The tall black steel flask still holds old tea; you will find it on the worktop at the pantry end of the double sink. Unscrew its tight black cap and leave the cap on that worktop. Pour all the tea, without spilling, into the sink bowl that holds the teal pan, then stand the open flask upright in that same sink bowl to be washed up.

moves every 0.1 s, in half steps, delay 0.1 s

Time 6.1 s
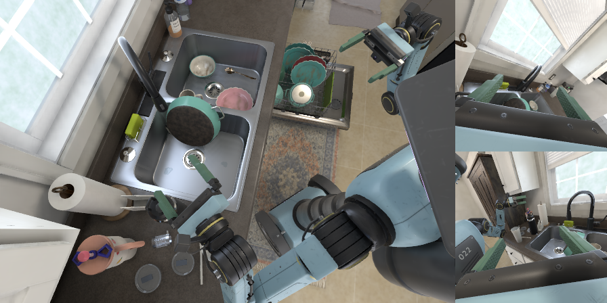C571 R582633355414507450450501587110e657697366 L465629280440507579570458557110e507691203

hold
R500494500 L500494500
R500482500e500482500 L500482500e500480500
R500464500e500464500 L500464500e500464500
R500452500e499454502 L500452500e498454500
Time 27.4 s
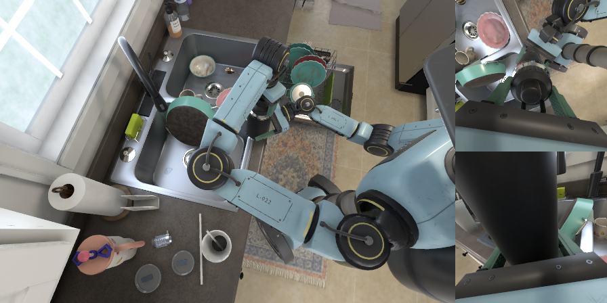C571 R516707343407521470469500595084e634700325 L523669345501600496575497434073e487629283

R499498496500516500500 L498498507507394502500
R501500498500516500500 L498498507507394504500e494480493
R501500498500516502500 L497498505507394504500
R501498498502516501500 L495498503505394505500e494484493
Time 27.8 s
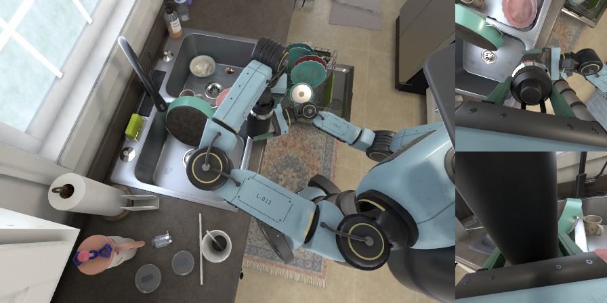C571 R516707344404521482482501598084e635702319 L524668345502600498600498508073e486627282

R501498498502516501500 L495498503503394505500
R502498500504518501500 L495496503503394505500
R502500500504518501500 L495498503503394505500
R501500498505516503500e503510468 L495496503503394503500
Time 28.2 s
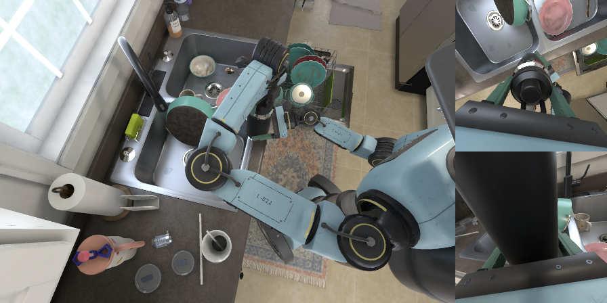C571 R515707345403522495495502600084e635702312 L524668345502600499564500577073e486626281

R501500498505516503500e504510485 L495498503503394503500e500492498
R501500498505516503500 L495496503501394504500
R504498499505516503500 L497494503503394503500
R503498497505516503500 L496494501503402503500
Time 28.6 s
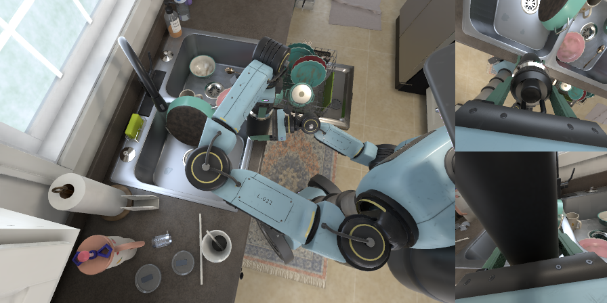C571 R515707345403522507508501600084e635703305 L524668345501600499490501599073e486625281

R501498498502514501500 L494494501502414501500
R501500498502510501500 L495494503502430501500
R502502500502508501500 L497496505502448501500
L498498500502472501500
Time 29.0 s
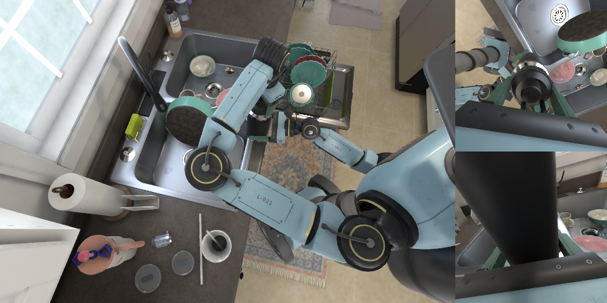C571 R516707346404522516517501599084e633702298 L523667346501600499441501580073e486624281

hold
L498500500500498500500
hold
hold
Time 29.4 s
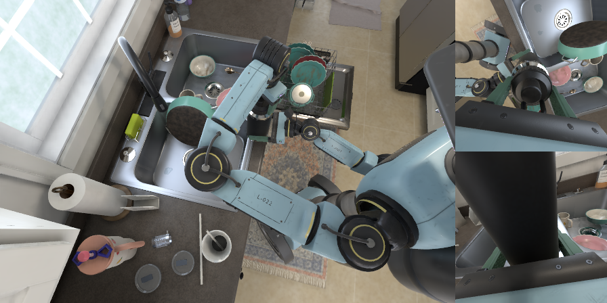C571 R516707346404522517517501598084e633702298 L523667346501600500437501578073e486624281

R501498496 L500484500
L498466499502502501500
L489454490507506502500
L476452477510514506500
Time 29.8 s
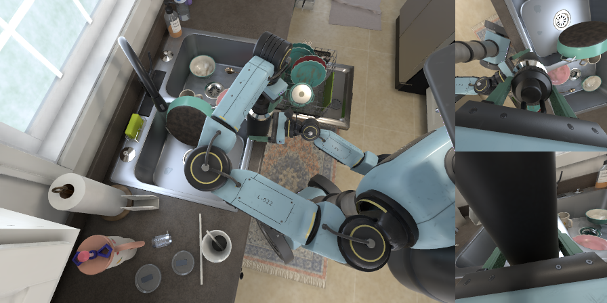C571 R516707345404521517517501599084e633702298 L522661345500600502438498579073e485622280

L457468459517524510500
L439486445525532517500
L431496436524536523500
L428498433521536528500
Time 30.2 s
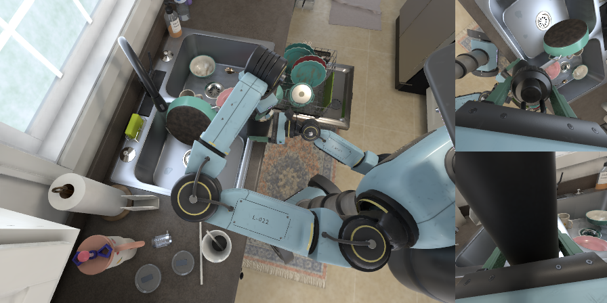C571 R516707345404521516517500599084e634702298 L510657334490598519459479588073e479622261

L428500433516534533500
L426502434511532536500
L425510430503532536500
L425520428494532534500
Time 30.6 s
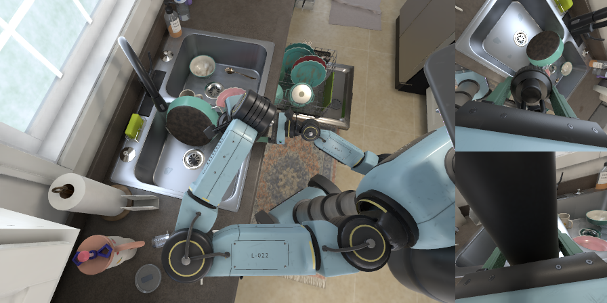C571 R516707345404521516517500599084e634702298 L493658319473591532490464593073e478624235

L429530427487530530500
L431538426481528525500
L433548428476526518500
L435556429474526511500
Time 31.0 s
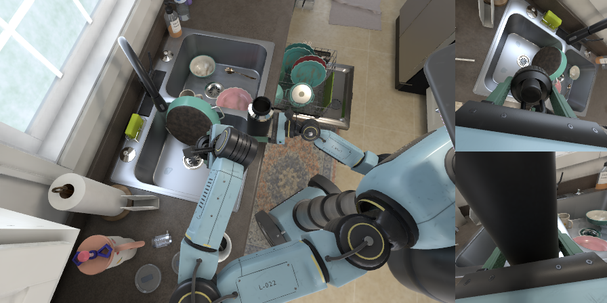C571 R516707345404521516517500599084e633702298 L478666304463589528517477596073e482626215

L440562432472524503500
L444566431470524497500
L447572435473524490500
L450576438474524486500
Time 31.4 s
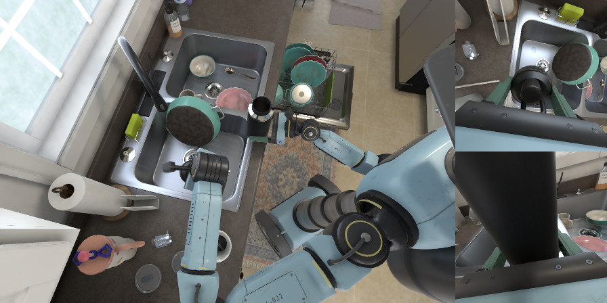C571 R516707345404521516517500599084e633702298 L465681289470594515535496594073e487626206

L452576440477524481500
L454576439480526478500
L455578443485526479500
L456580447487524481500
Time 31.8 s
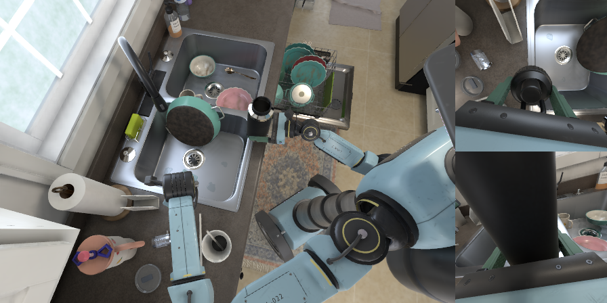C571 R516707345404521516517500599084e633702298 L455698276487599504552503585073e487627205

L462582452489520482500
L467584459494516485500
L474586469498510490500
L481584480499504496500
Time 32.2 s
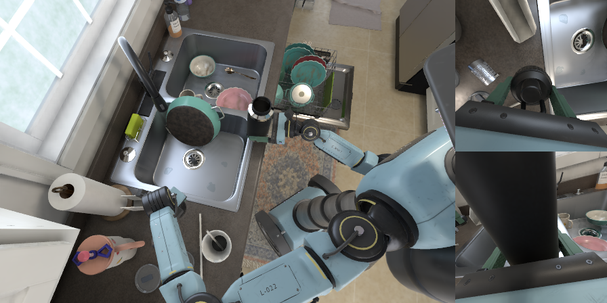C571 R516707345404521516517500599084e633702298 L447717267500600500562500578073e485630210

L489572488
L494556493
L497534497e493506514
L500518498e495500512
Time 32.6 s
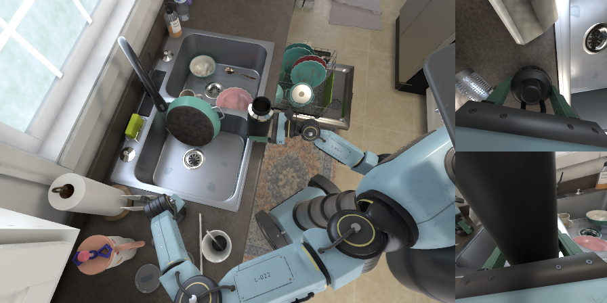C571 R516707345404521516517500599084e633702298 L446730265500600500563500578073e483634214

L500508502
hold
hold
L502504501498502500521
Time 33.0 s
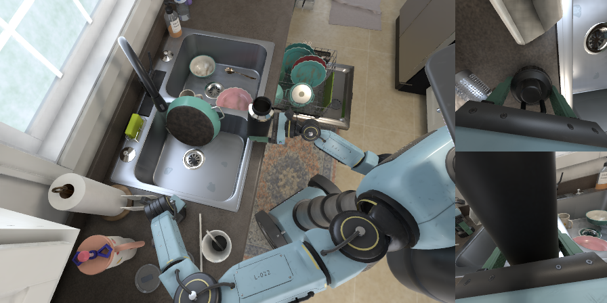C571 R516707345404521516517500599084e634702298 L446730265501600500563499578073e483633215

L502500501499502502522
L500486502500500502500
L502468500
R503498503500496500500 L505450503
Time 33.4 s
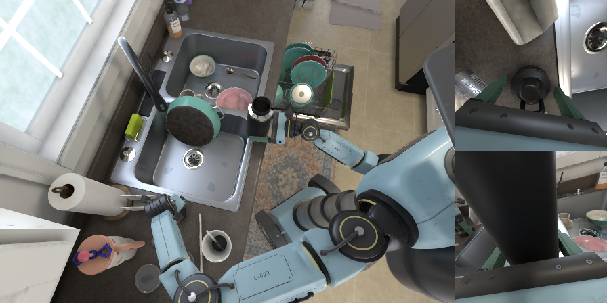C571 R516707345404521516517500599084e634702298 L446727265500600500563500578095e483632213

R502498508500492500500 L508434506500500500503
R502498510500488502500 L512422514503504503500
R502498510500484502500 L516416523506510507500
R505498511500482500500 L526422539512522514500
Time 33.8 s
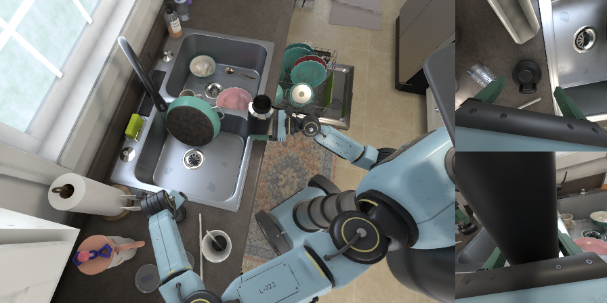C571 R516707347402521508508500600084e636703307 L448711268497600503566500575098e486628207

R506498515500482500500 L534434556519532520503
R504500516500480500500 L539450567526536522500
R503500514500480500500 L542462570530538522500
R506500515500482500500 L542468570532540521500
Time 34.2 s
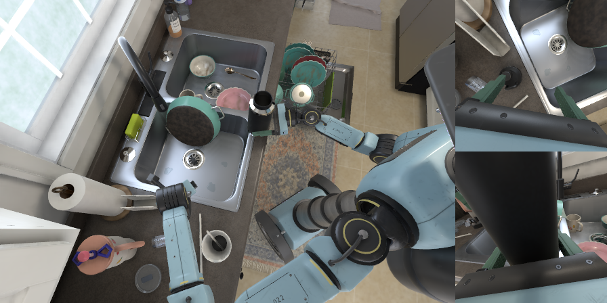C571 R517708350402521493493500600084e638703321 L456699282485596523583500555101e489626201

R506498515500482500500 L544468570533540519503
R505498513500480500500 L546468569534540514500
R503500514500480500500 L546466569534540512500
R504500516500482500500 L548466569535540510500
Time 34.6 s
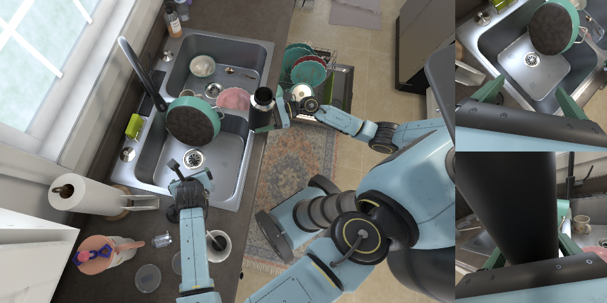C571 R518708353405521479478500598084e638700331 L466692297485584552596500528104e491625199

R506498515500482500500 L550466568537540508503
R508500515500480500500 L551466568538540505500
R506500515500480500500 L551464568538538503500
R503498514500484500500 L554464569537536499500
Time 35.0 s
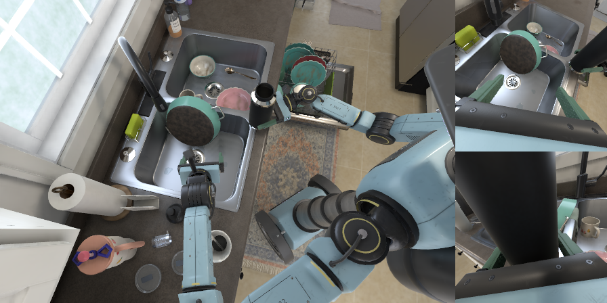C571 R519708356409521465464500593084e635696338 L478685312502566575600500498107e490626201

R502498510500488500500 L558466568534536496500
R503498505500490500500 L566470568532534496500
R503498505500492500500 L575474570532528494503
L581482569525520494500
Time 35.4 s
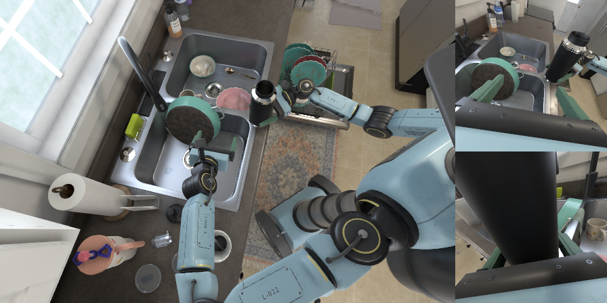C571 R520708358412521457456500590084e633693342 L492678328524545586596500474109e485629209

L584492564519514495500
L577498555514506497500e479510557
L569502547508498498500
L566502542506494499500
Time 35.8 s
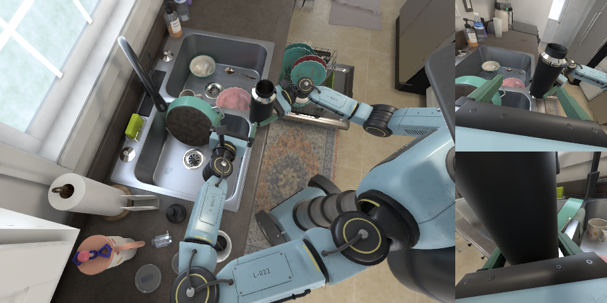C571 R520708358412521457456500590084e632692342 L509677340529535589595500469110e480631222

L562508536502492500500
L558510533500492500500
L545510526500492500500
L533510519500494500500
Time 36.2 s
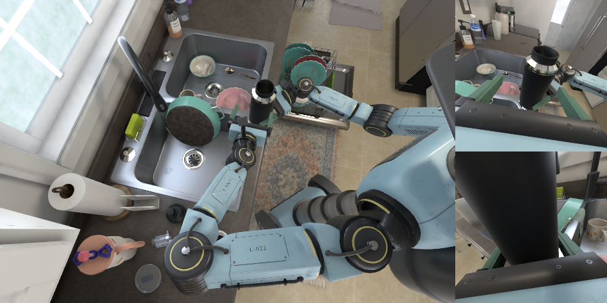C571 R520708358412521457456500590084e632692342 L521679347524534591597500475110e477626237

L517504510
hold
hold
hold
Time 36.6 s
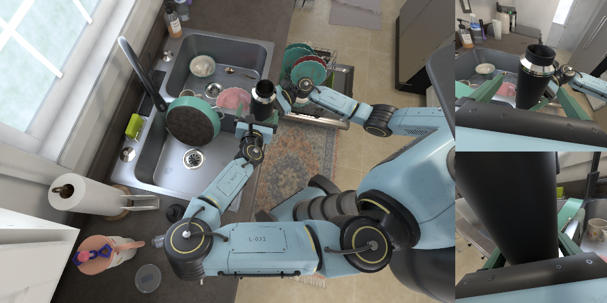C571 R520708358412521457456500590084e632692342 L523680349523534591597500476110e477626241

L508508515
L514516534
L520522549
L519524553500500500497
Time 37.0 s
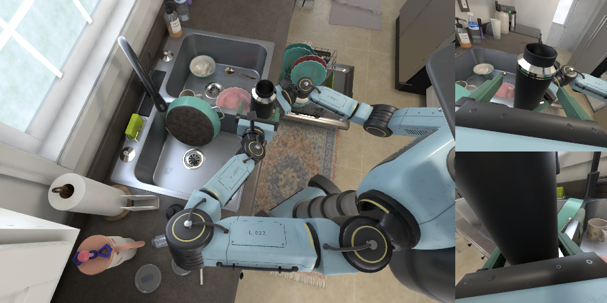C571 R520708358412521457456500590084e632692342 L526683355523534591597500476110e477628249

L516522550
L513516544
L508512533
L505508521
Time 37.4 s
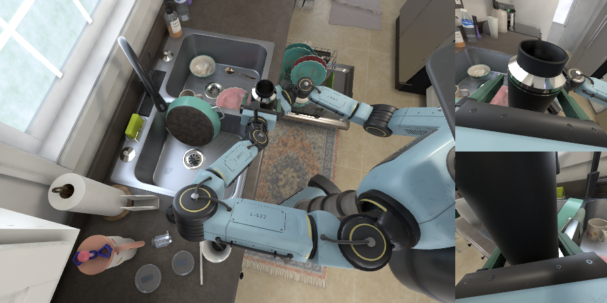C571 R520708358412521457456500590084e632692342 L529687365523534591597500475107e479631261

L502504510
hold
hold
L500500500500500500460
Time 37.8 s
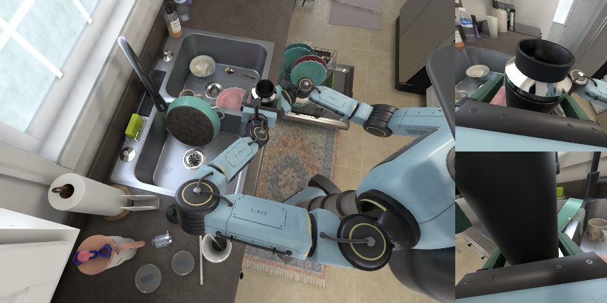C571 R520708358412521457456500590084e632692342 L529688366523534591597500476107e479631262

L500500500500500500460
L500500500500500500460
L500500498500500500460
L498500499500498500490
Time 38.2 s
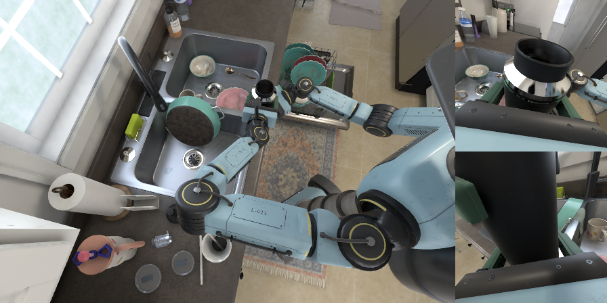C571 R520708358412521457456500590084e632692342 L529688366523534591597500475084e479631262

L498500500500498500490
L498500500500500502490
hold
hold
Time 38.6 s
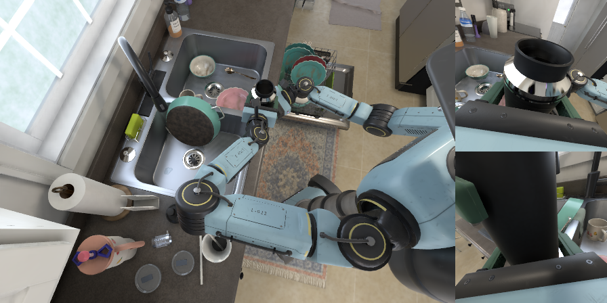C571 R520708358412521457456500590084e632692342 L529688366523534591597500475084e479632262

hold
hold
R502498500500500500526
hold
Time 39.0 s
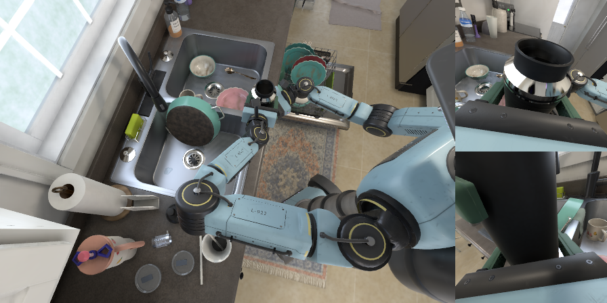C571 R520708358412521457456500590086e632692342 L529688366523534591597499475084e479632262

L500498500
hold
hold
hold
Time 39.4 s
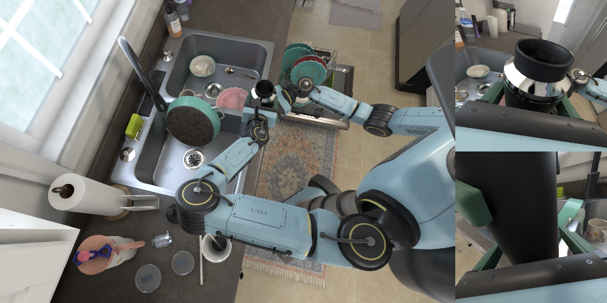C571 R520708358412521457456500590110e632692342 L529688366523534591597500476084e479631262

R507500502 L490496494500498500500
R518496508 L474492486500496500500
R530494513 L453488476500492500500
R539492515 L436486466501488498500
